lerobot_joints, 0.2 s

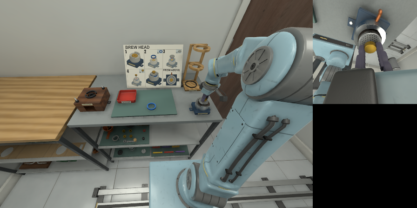R joints 15 8 -1 115 -18 67 -69, 433 -106 99, 0 0 -100, 56 -83 0, 24. Torso joints 349. Base. Camera 19 181 516, 68 -3 -73, -4 -100 0
{"j1.pos": 14.8, "j2.pos": 8.2, "j3.pos": -1.3, "j4.pos": 115.0, "j5.pos": -17.9, "j6.pos": 66.6, "j7.pos": -68.8, "grip.pos": 33, "t1.pos": 348.8, "forward.pos": 0.0, "left.pos": 0.0, "turn_left.pos": 0.0}

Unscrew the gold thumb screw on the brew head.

{"j1.pos": 17.6, "j2.pos": 8.0, "j3.pos": 0.9, "j4.pos": 115.2, "j5.pos": -17.9, "j6.pos": 66.6, "j7.pos": -93.5, "grip.pos": 0, "t1.pos": 348.9, "forward.pos": 0.0, "left.pos": -0.1, "turn_left.pos": 0.0}
